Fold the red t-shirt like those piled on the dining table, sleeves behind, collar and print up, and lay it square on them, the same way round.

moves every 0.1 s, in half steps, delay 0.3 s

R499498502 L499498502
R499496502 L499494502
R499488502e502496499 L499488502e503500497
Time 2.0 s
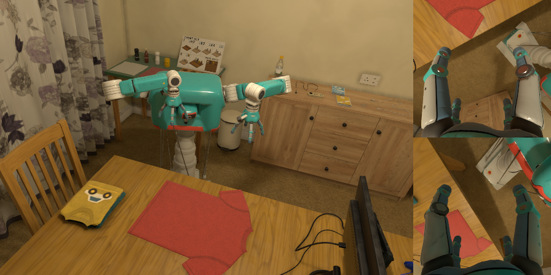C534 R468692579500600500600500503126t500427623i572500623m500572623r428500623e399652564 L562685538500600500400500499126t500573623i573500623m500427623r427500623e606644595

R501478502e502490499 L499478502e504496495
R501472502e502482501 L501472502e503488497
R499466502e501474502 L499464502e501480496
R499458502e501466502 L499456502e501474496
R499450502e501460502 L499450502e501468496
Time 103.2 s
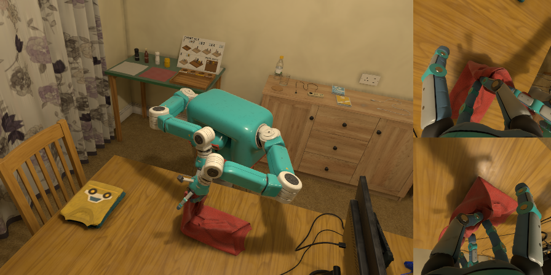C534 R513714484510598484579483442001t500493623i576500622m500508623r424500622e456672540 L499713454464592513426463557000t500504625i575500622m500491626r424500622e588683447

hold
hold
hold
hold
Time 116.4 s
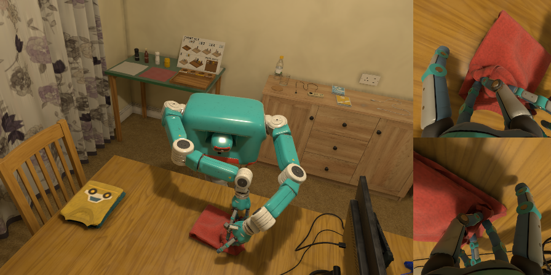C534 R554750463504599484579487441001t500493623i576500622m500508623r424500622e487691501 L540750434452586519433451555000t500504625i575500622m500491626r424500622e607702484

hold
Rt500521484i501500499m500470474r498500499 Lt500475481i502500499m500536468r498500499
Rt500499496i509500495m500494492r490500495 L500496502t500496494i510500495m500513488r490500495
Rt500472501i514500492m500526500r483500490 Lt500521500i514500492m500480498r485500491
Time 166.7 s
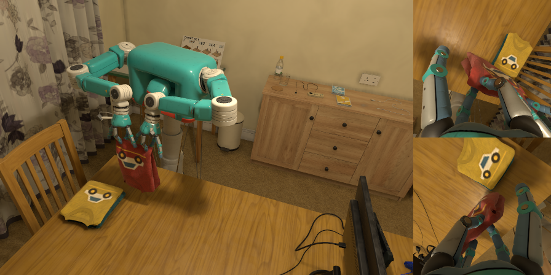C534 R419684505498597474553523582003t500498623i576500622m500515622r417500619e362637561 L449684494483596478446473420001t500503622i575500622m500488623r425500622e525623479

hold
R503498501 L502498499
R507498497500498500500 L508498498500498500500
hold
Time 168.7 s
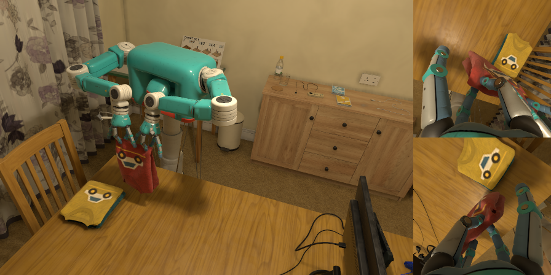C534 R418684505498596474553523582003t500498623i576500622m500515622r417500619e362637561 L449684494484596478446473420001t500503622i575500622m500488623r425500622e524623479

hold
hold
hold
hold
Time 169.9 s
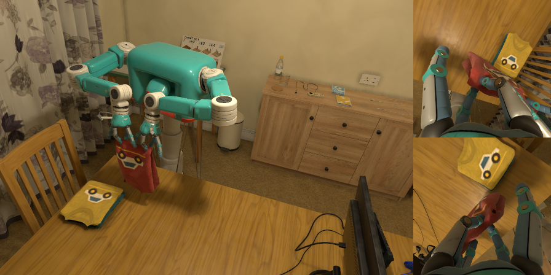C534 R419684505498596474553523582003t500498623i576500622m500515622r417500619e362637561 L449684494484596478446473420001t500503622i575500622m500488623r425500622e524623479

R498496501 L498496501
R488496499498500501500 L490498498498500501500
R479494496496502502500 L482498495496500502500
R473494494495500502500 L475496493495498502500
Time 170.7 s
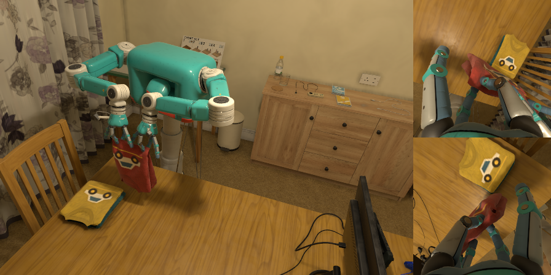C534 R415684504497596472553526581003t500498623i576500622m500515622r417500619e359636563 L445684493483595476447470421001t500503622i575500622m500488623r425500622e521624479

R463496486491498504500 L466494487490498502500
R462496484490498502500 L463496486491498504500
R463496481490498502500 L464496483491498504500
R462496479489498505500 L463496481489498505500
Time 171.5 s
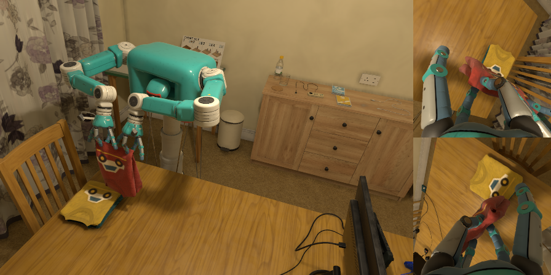C534 R399683496493591460549538578003t500498623i576500622m500515622r417500619e352636568 L430684486479591463450458424001t500503622i575500622m500488623r425500622e508625479

R465498474487498506500 L465496476486500504500e470494507
R466498473486498504500e493504505 L466496473487498506500e472496506
R466496472486498504500 L466496473487498506500m500536470
R467496471486498504500 L468498473487498506500
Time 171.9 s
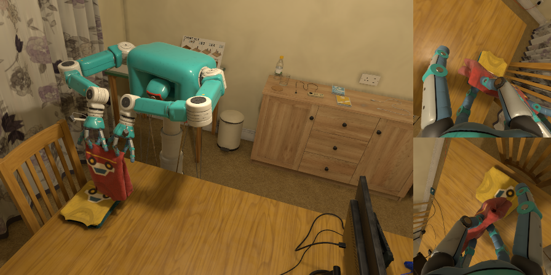C534 R391683491491587452547546575003t500498623i576500622m500515622r417500619e349636571 L421684481477587456452451427001t500503622i575500622m500488623r425500622e501626480

R469498470486498504500 L470498472486498504500
R471498469486498504500 L471498469486498504500
R470498467486498504500 L473498468486498504500
R472498466486498504500 L473498468486500504500
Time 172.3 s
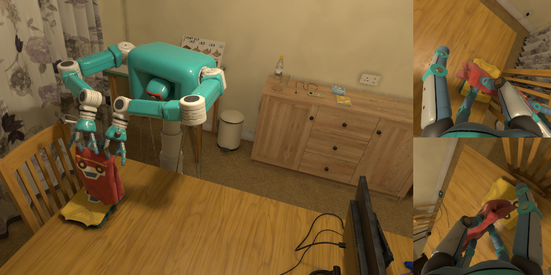C534 R383683484489582444545554571003t500498623i576500622m500514622r417500619e347637572 L414684474475582448455443432002t500503622i575500622m500488623r425500622e496626481

R474500466485498505500 L473500468485500505500
R475502467485500505500 L473500468485498506500
R475502467487500506500 L475502469487498506500
R475502467487498506500 L477502468486498504500
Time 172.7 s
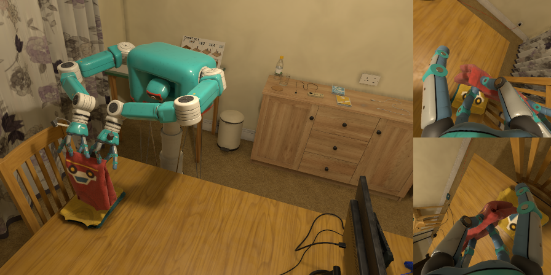C534 R376683477488576436543562566003t500498623i576500622m500514622r417500619e347639573 L408684467474575440457435437002t500503622i575500622m500488623r425500622e491628483

R477502468486498504500 L477502468486498504500
R478504470486498504500 L477502468486500504500
R480502470486498504500 L480502470486500504500
R482502469486500504500 L483502471487500506500
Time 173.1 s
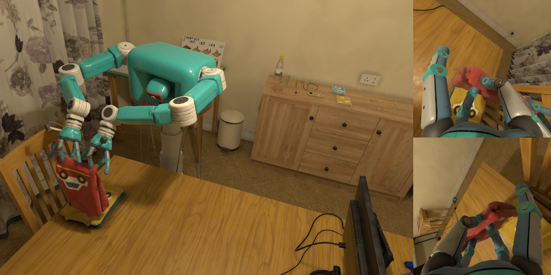C534 R371684469486569429540570560003t500498623i576500622m500514622r417500619e348641572 L402685460472568432460428444002t500504622i575500622m500489623r425500622e487630485

R483502471488500503500 L483502472489498505500
R486502473488498503500 L484502474488498503500
R487502475488498503500 L487502475488500503500
R488502477490500502500 L488502477490500502500
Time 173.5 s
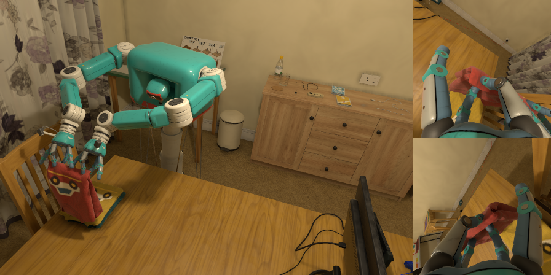C534 R366685462485562423538576553003t500497623i576500622m500514621r417500619e351644571 L397686452471561426462422451002t500504622i575500622m500489623r425500622e483633487

R490498478493500503500 L493500479493500503500
R495498489495500502500 L495498489495500502500
R499496498
hold
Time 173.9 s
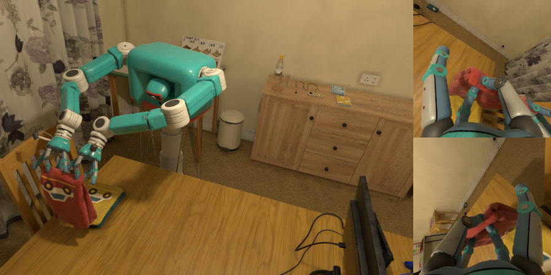C534 R362687456484555418536580547003t500497623i576500622m500514621r417500619e354647569 L394687447470554421464417456002t500504622i575500622m500489623r425500622e479635489

hold
hold
hold
hold
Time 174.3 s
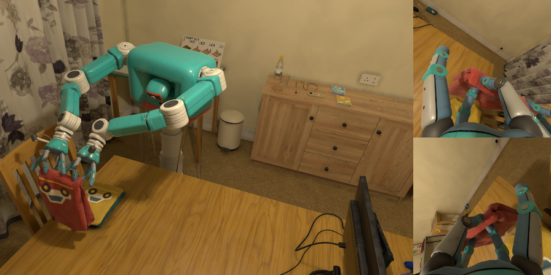C534 R362687454483553417535582545003t500497623i576500622m500514621r417500619e355647568 L393687445470552420465416458002t500504622i575500622m500489623r425500622e479636489

hold
hold
hold
hold
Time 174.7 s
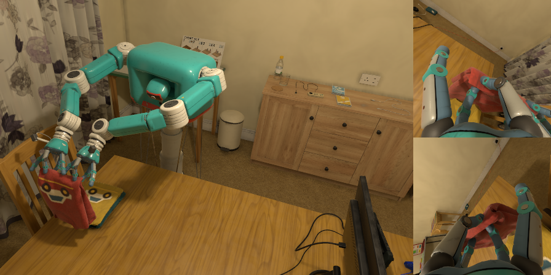C534 R362687454483553417535582545003t500497623i576500622m500514621r417500619e355647568 L393687445470552420465416458002t500504622i575500622m500489623r425500622e479636489

hold
hold
hold
hold
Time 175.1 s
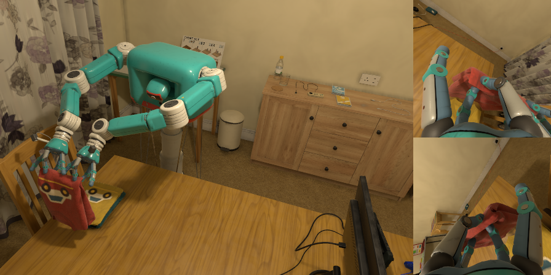C534 R362687454483553417535582545003t500497623i576500622m500514621r417500619e355647568 L393687445470552420465416458002t500504622i575500622m500489623r425500622e479636489

R497506499 L497504499
R494514496 L494514496
R494520496 L492520497
R495518498 L494520496
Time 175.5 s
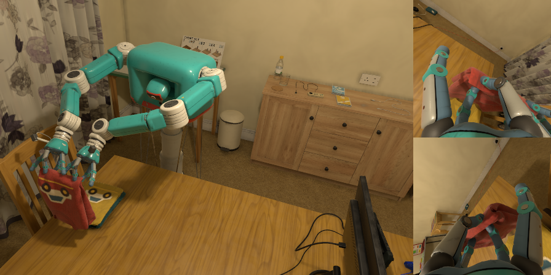C534 R362687454483553417535582545003t500497623i576500622m500514621r417500619e355647568 L393687445470552420465416458002t500504622i575500622m500489623r425500622e479636489

R496518500 L496520500
R496520502 L496520502
R497520503 L497520503
R501520506 L500518504e492506506
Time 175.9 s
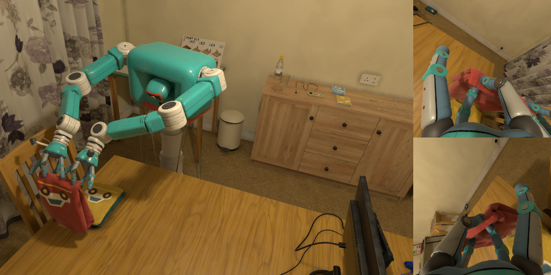C534 R360691453483553417535582545003t500497623i576500622m500514621r417500619e357649567 L392691444470552420465416458002t500504622i575500622m500489623r425500622e476639491

R505516515 L504518514e497496503
R509516525 L509516525e500490500
R508514529 L511514530e504494498
R514514531 L514514531
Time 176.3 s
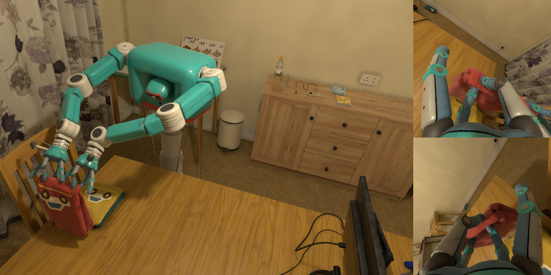C534 R359696453483553417535582545003t500497623i576500622m500514621r417500619e358652567 L391697444470552420465416458002t500504622i575500622m500489623r425500622e475642492

R512514532 L514514531
R512514532 L512514532502500499500
R510512533502500499500 L511512530
R512512532 L512512532502500499500
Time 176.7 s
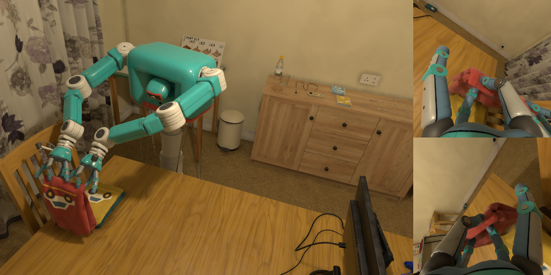C534 R361700458483553417535582545003t500497623i576500622m500514621r417500619e354655571 L393700450470552420465416458002t500504622i575500622m500489623r425500622e475641492

R514512531504498498500 L514512531502500499500
R514512531 L514512531502500499500
R512512532503500501500 L511514530502500499500
R510514533503500501500 L511514530502500499500e495496502
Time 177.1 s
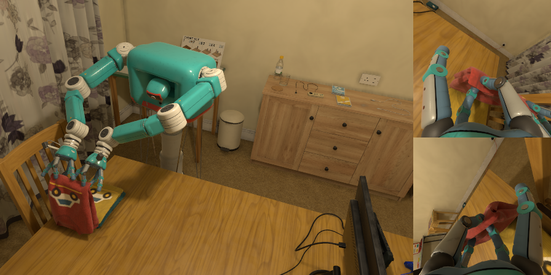C534 R364703465483554417536581546003t500497623i576500622m500514621r417500619e351659576 L395704456470553421464417457002t500504622i575500622m500489623r425500622e476642491

R511514530502500499500 L511514530e491486504
R510514528502500499500 L510512528502498499500e491492504
R510514526502500499500 L510516528e495504504
R510516526 L510516526502500499500
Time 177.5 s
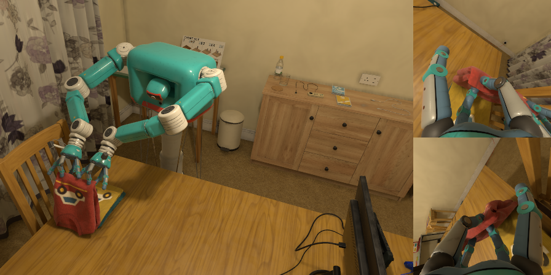C534 R366707471484556419536580548003t500497623i576500622m500514621r417500619e348661580 L398707462470555422464418456002t500504622i575500622m500489623r425500622e477643491

R511514524502500499500 L509514525
R511516526 L509516525502500499500
R508514523 L508516523
R507514521 L507514521502500499500
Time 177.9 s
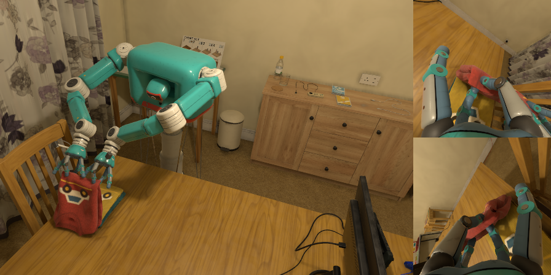C534 R368710477484557419536579549003t500497623i576500622m500514621r417500619e346664583 L399711468471556423464419455002t500504622i575500622m500489623r425500622e475643492

R507514521502500499500 L508512518e497504503
R508512518 L508512518e493498505
R507510516 L507510516501500502500e491494504
R506508515 L506508513e491496504
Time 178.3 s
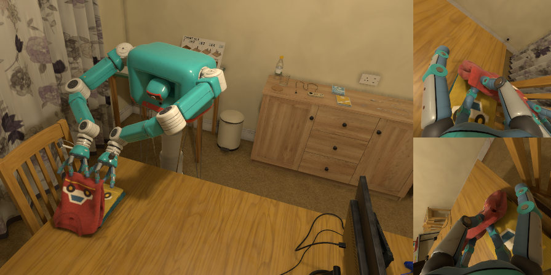C534 R370714482484558420537579550003t500497623i576500622m500514621r417500619e346667586 L401715473471557423463419454002t500504622i575500622m500489623r425500622e475645493

R504504509 L504504509502500499500
hold
hold
hold
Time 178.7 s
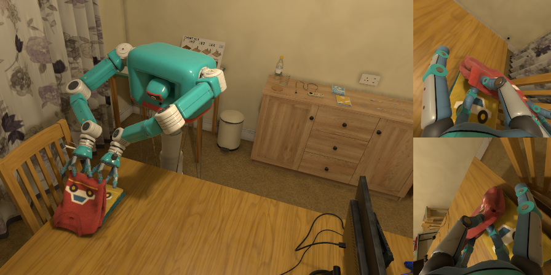C534 R371717485484559420537578550003t500497623i576500622m500514621r417500619e345669588 L402718476470558424463420453002t500504622i575500622m500489623r425500622e474645494

hold
R501496502
hold
hold
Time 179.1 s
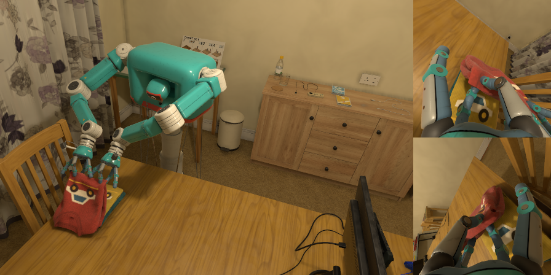C534 R371718485484559420537578550003t500497623i576500622m500514621r417500619e345669589 L402718476471558424463420453002t500504622i575500622m500489623r425500622e473644494

R502502505503500501500 L502502505
R505508511 L505508511
R507510516 L507512516
R507514521 L508514518
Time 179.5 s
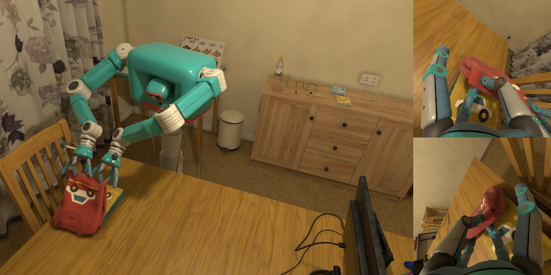C534 R371718485484559420537578550003t500497623i576500622m500514621r417500619e345669589 L402718476471558424463420453002t500504622i575500622m500489623r425500622e473644494

R507516521 L509516520502500499500
R509516520502498499500 L507518521
R510518522 L507518521e489502509
R508520523502500499500 L510520522502500499500e482496513
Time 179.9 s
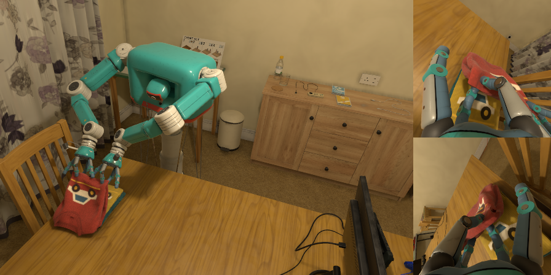C534 R372721488484560421537578551003t500497623i576500622m500514621r417500619e345671590 L404721479471558424463420453002t500504622i575500622m500489623r425500622e473647495

R509522525 L510520522e486504513
R511522524502500499500 L509522525503498501500e495512509
R511522524 L511524524503498501500
R509524525503500501500 L511524524502500499500
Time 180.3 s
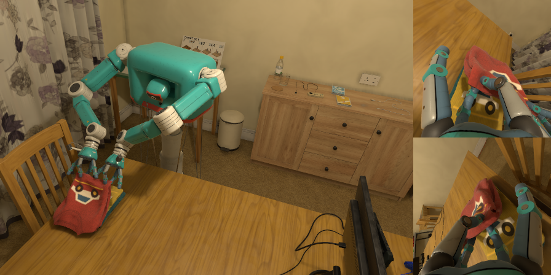C534 R374725492485561422537577552003t500497623i576500622m500514621r417500619e345674593 L405726483471560425462421452002t500504622i575500622m500489623r425500622e471648496

R508522523503500501500 L508522523502500499500
R510522522504500498500 L508524523502500499500
R508522523 L510522522502500499500
R508522523502500499500 L509522520504500498500
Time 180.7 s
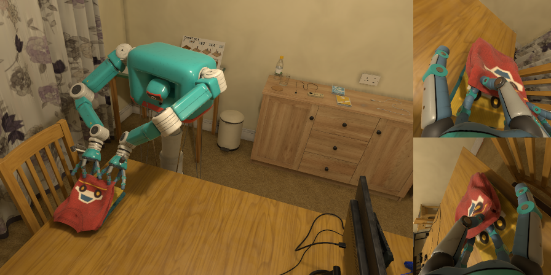C534 R376731497485562423537576553003t500497623i576500622m500514621r417500619e346677596 L407731488471561426463422450002t500504622i575500622m500489623r425500622e470651498

R507522521502500499500 L506522519
R508522518 L506522519502500499500
R507520516503498501500 L507520516502500499500
R506518515504498500500 L506518513503500501500
